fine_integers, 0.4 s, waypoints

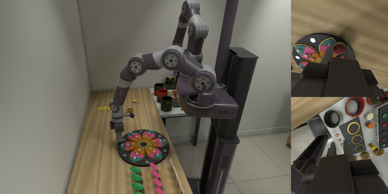R 142 -408 1101, 0 1 -100, 0 -100 -1, 26. L 479 104 865, 0 0 -100, 38 -93 -1, 37. Base. Camera 235 954 1574, 9 -89 -45, -99 -10 0
14185,-40810,110142,-31314,7,52,2570,47875,10439,86490,-30773,-6069,11,3691,0,0,0

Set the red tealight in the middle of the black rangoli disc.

14197,-40807,110152,-31316,6,40,2570,37789,9742,86542,-30765,-6065,100,3462,-15,4,0
